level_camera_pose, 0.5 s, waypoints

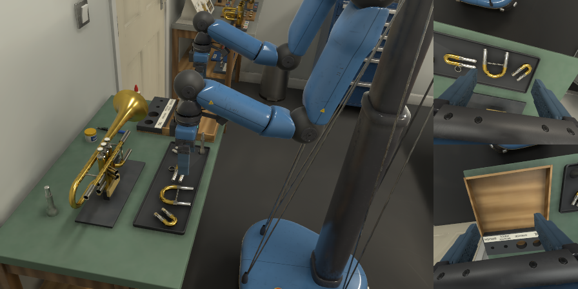R -16 644 1328, 0 100 0, -10 0 -99, 94. L -37 644 840, 0 100 0, -11 0 -99, 94. Base. Camera 826, 4 57 82, 100 -7 0
R496661582500600500490500401094 L491661460500600500489500401094 B500500500

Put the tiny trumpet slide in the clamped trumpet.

B556467453
